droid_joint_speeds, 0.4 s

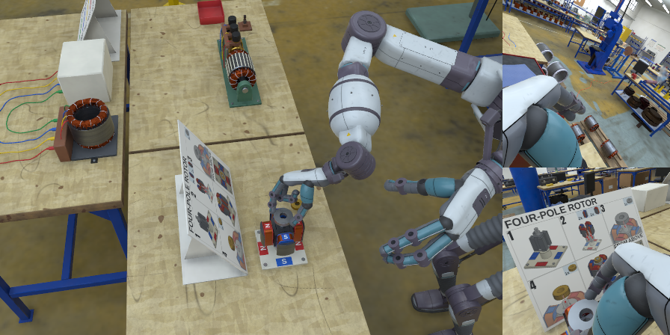R joints 134 31 -106 114 45 -76 147, 797 23 177, 40 45 -80, 75 -66 0, 30, tips 23 23 153, 22 92 155, 9 56 79. L joints 33 132 28 124 -104 67 -27, 668 324 577, 81 -27 -52, -30 -95 3, 119, tips 21 14 152, 30 -130 154, 6 -130 154. Torso joints 383. Base. Camera 963 770 1267, -6 -65 -76, -100 10 0

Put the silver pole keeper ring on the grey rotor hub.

[-0.05, 0.00, -0.01, 0.00, -0.06, 0.01, 0.03, 0.87, 0.000, 0.000, 0.000, 0.000, 0.000, 0.000, 0.000, 0.000, 0.000, 0.00, 0.00, 0.00, 0.00, 0.00, 0.00, 0.00, 0.00, 0.000, 0.000, 0.000, 0.000, 0.000, 0.000, 0.000, 0.000, 0.000, 0.000, 0.000, 0.000, 0.000]
